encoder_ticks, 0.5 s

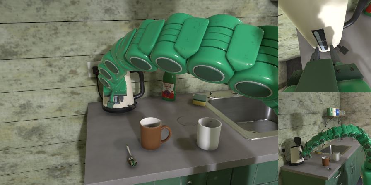R joints 18 11 -30 17 17 12 50, 840 90 98, 61 -31 -73, -45 -90 0, 35. Camera 0 446 466, 81 -46 -35, -50 -87 -2
2251,2168,1711,2240,2242,2189,2612,35

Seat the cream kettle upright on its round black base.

2282,2176,1709,2226,2217,2194,2625,35
